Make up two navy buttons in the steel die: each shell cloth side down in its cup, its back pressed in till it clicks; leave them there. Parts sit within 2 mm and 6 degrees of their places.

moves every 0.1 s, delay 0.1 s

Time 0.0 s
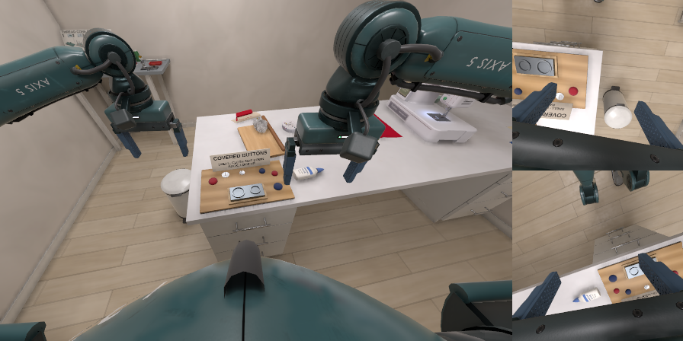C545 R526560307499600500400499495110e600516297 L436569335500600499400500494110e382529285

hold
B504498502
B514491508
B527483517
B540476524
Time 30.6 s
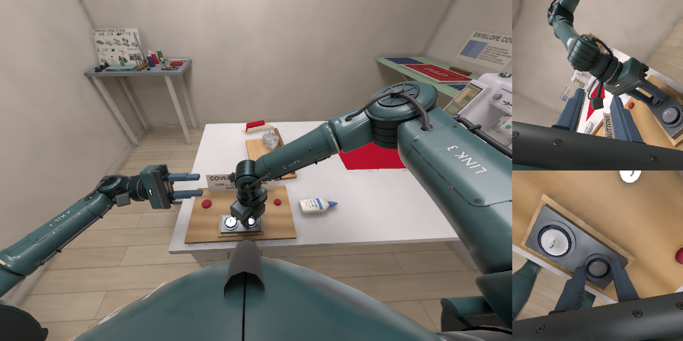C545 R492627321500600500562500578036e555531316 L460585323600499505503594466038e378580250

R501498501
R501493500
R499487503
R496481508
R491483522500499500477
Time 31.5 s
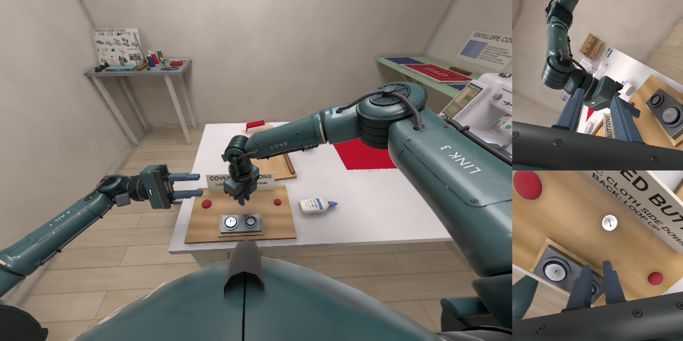C545 R484621341501600499562500578013e547534316 L460585323600499505503594466038e378580250

R488507529501499501500
R494505514
hold
R499501502
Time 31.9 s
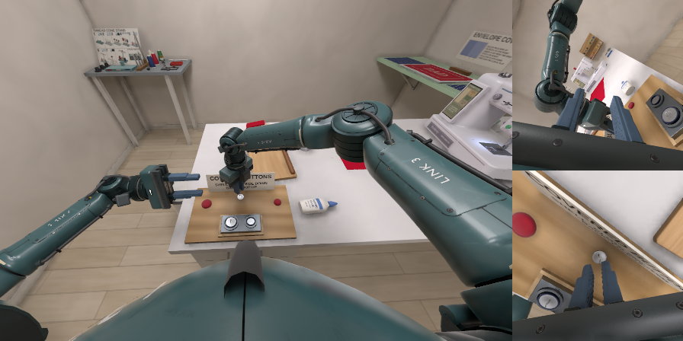C545 R481623349500600499561500579013e542539315 L460585323600499505502594466038e378580250

hold
hold
R501502500
R501505500
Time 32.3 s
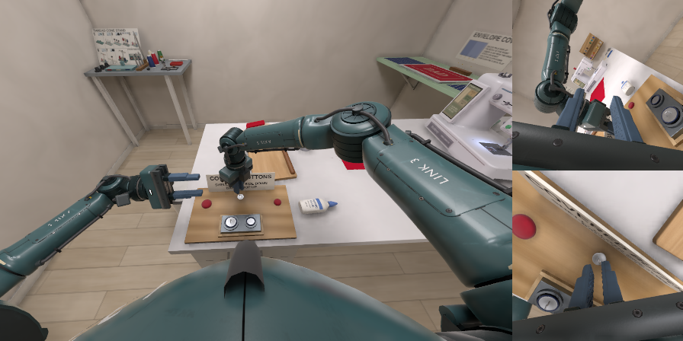C545 R481623349500600500561500579013e542539315 L460585323600499505503594466038e378580250

R502512500500501500500
R502518500
R501520500
R500516501
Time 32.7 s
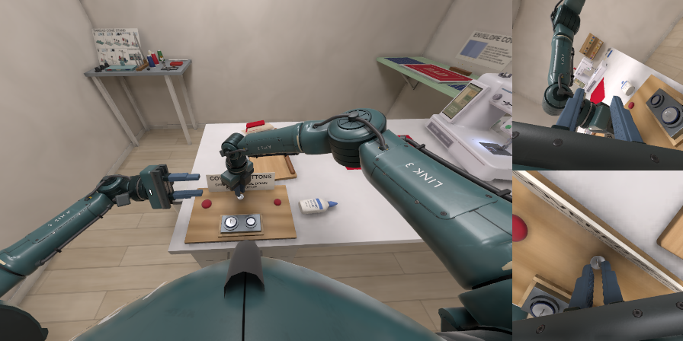C545 R482629349500600500562500578013e541543315 L460585323600499505503594466038e378580250

R500510500
R500504500501500500487
hold
R500500500
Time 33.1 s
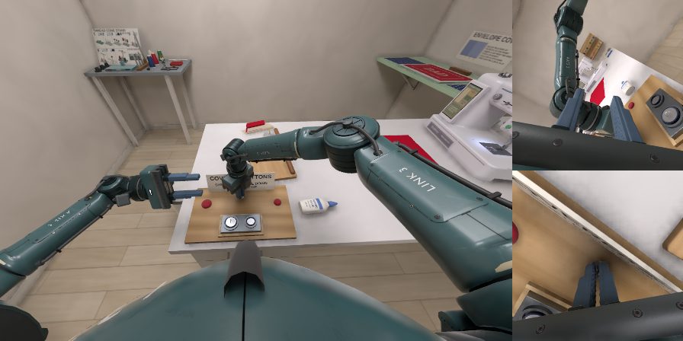C545 R482632349500600500562500579002e540544314 L460585323600499505503594466038e378580250

hold
hold
R500499500
R501497498
R505492489e509487503
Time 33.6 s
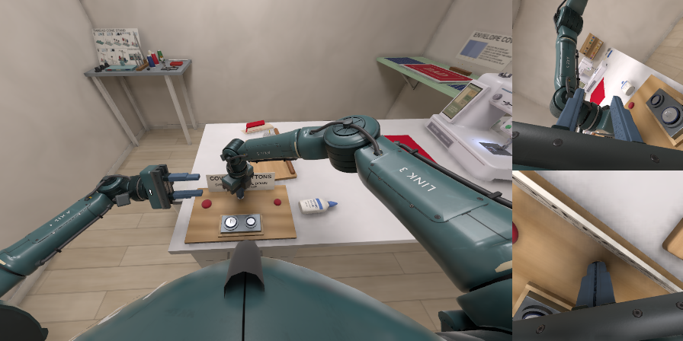C545 R482632349500600501562499579001e541544315 L460585323600499505503594466038e378580250

R509488477e517478504
R515484462499500499500
R519483451
R520483449
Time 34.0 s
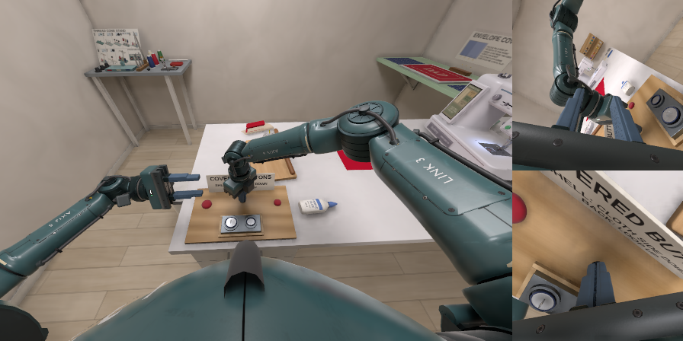C545 R486627338500600500562499579001e550534316 L460586323600499505503594466038e378580250

R519485454
R513490469
R507495483
R503498493
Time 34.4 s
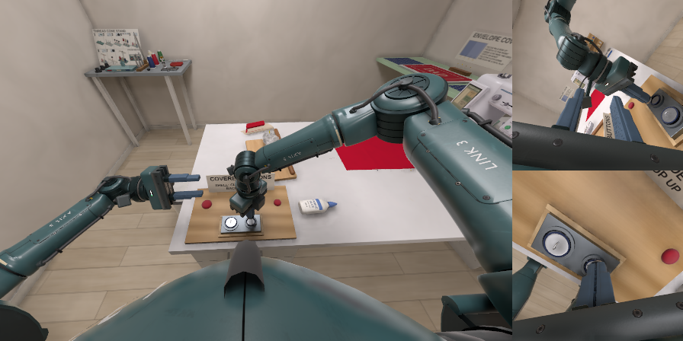C545 R492622322500600500562499579001e556527316 L460586323600499505503594466038e378580250

hold
hold
hold
R499501500
R498504500
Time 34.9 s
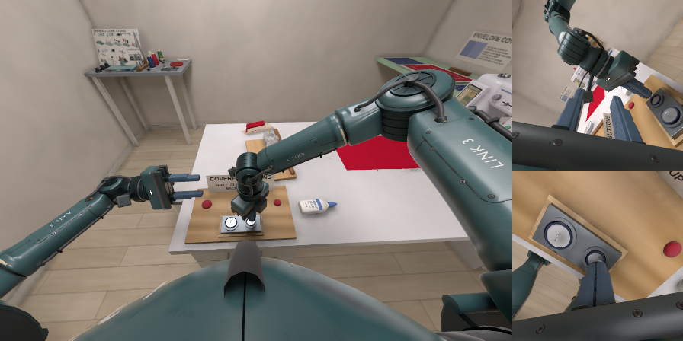C545 R493622321500600500562500579001e557527316 L460586323600499505503594466038e378580250

R497507500
R497510500
R498511501
R499510500
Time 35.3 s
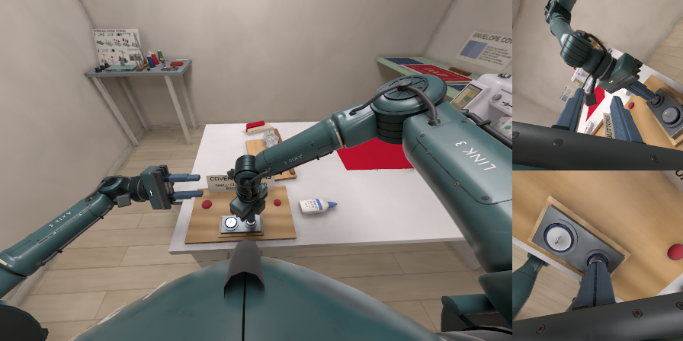C545 R492625321501600500562500579001e555530316 L460586323600499505503594466038e378580250

R500510500
R500510500
R500512501
R500514501
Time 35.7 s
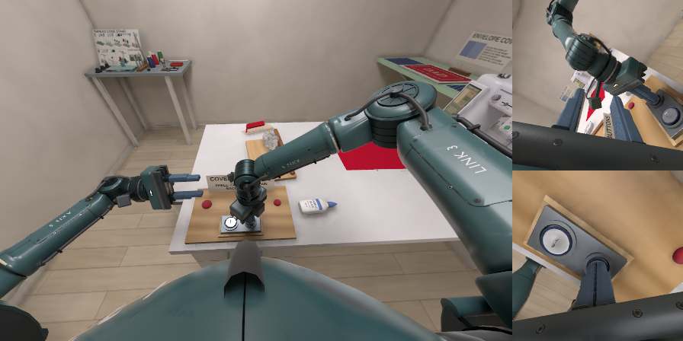C545 R491627321501600500562500579001e554531316 L460586323600499505502594466038e378580251

R501514500
R501515500
hold
hold
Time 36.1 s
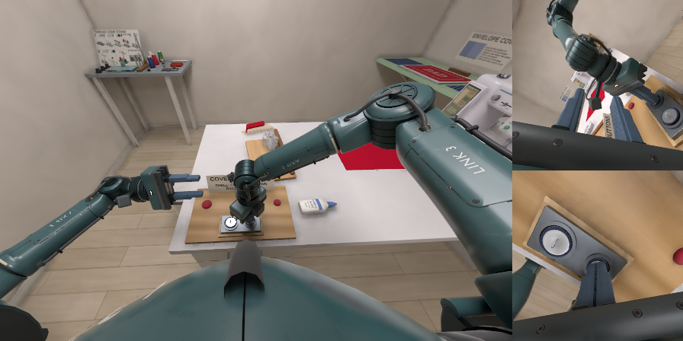C545 R491627321500600500562499579001e554532317 L460586323600499505502594466038e378580251

R501511500
R501507500
R500504500
R500500500500501500512
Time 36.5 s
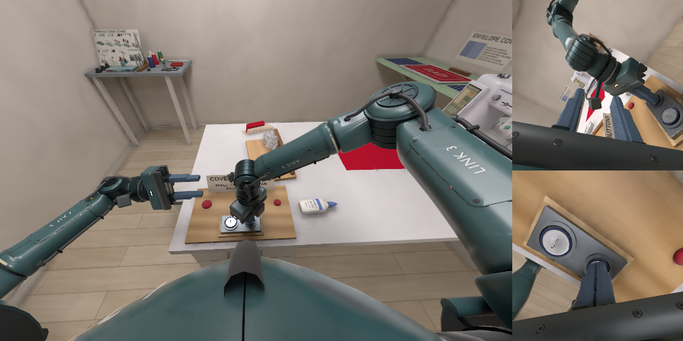C545 R491627321501600500562500579001e554531316 L460586323600499505503594466038e378580250

hold
hold
hold
R500499500
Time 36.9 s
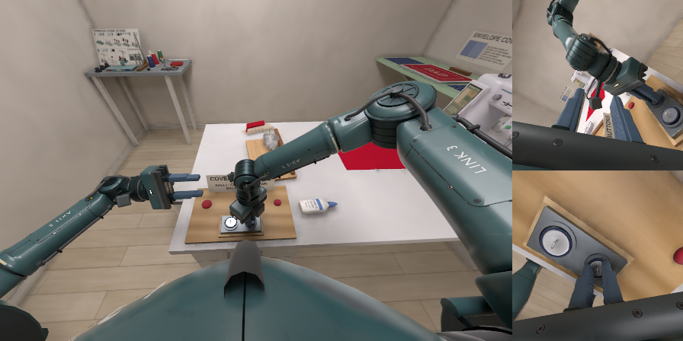C545 R491627321501600500562500578013e555531316 L460586323600499505503594466038e378580250

R500497500
R501492500500500500540
R503481499500500500540
R507471498500500500540
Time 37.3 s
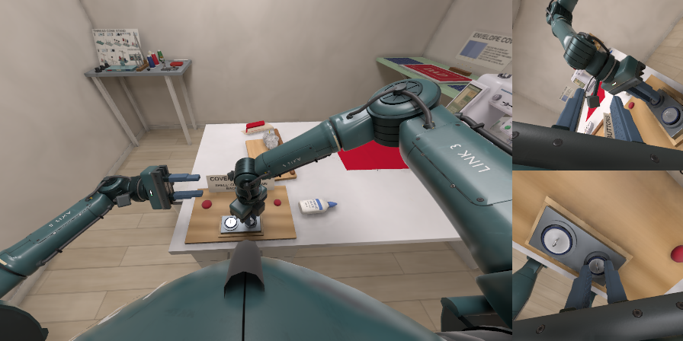C545 R492623321501600500562500578028e556529316 L460586323600499505503594466038e378580250

R517461494500500500540
R528456489500500500533
R535458486
R535465486
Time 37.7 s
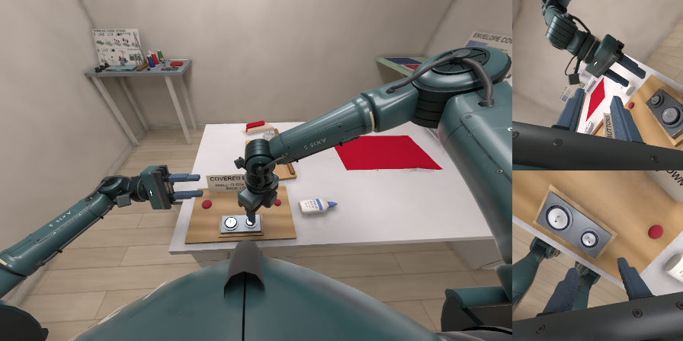C545 R502606317500600501562500578064e569517313 L460586323600499505503594466038e378580250

R526477490
R514488495
R505496498
hold
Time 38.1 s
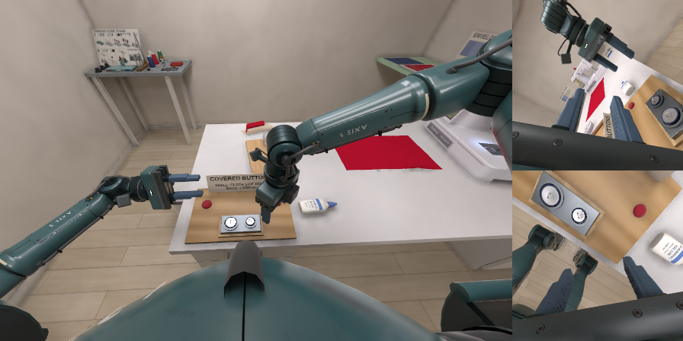C545 R509600314500600500562500578070e577513309 L460586323600499505503594466038e378580250

hold
R500500500
hold
hold
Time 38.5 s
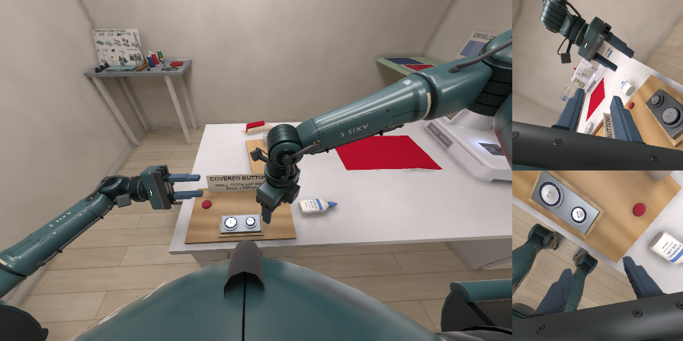C545 R509599314500600500562500578070e577513309 L460586323600499505503594466038e378580250

hold
hold
hold
hold
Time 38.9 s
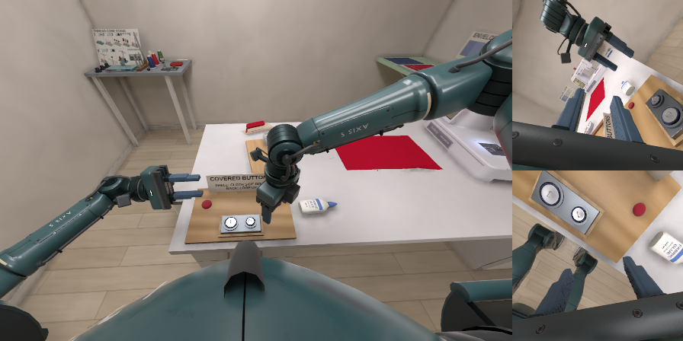C545 R509599314500600500562500578070e577513309 L460586323600499505503594466038e378580250

done
